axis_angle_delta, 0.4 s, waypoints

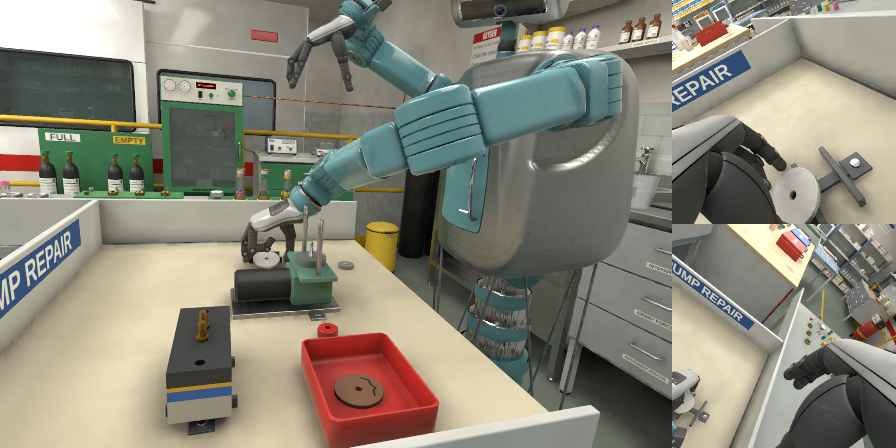R 465 -33 368, 0 0 -100, 100 0 0, 96, tips 15 -12 123, 21 106 124, 4 106 125. L 565 58 19, 7 -27 -96, -99 -17 -2, 44, tips 15 -6 124, 15 -87 126, 6 -44 74. Base. Camera 535 834 284, -13 -96 -24, -99 12 6

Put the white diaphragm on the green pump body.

right position: 0.0 0.0 0.0
left position: 0.0 0.0 0.0; gripper: 3.4; thumb: 0.0 -0.7 0.0; index: 0.0 0.8 0.0; middle: 0.0 0.0 0.0
base: 0.0 0.0 0.0
